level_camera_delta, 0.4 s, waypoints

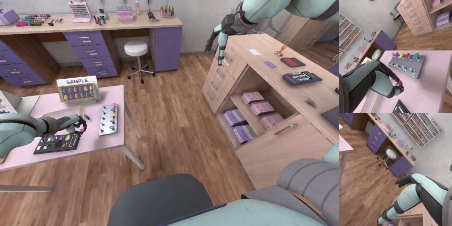R 163 205 396, 0 100 0, -23 0 97, 81, tips 13 -10 103, 18 89 104, 3 90 105. L -356 453 217, 0 100 -1, -21 -1 -98, 5, tips 12 -26 104, 13 -50 105, 5 -37 58. Base. Camera 528, 3 82 57, 100 -4 0

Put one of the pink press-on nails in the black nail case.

R500500501 L428499472500567500495t500497499i500503499m500500500 B500500500
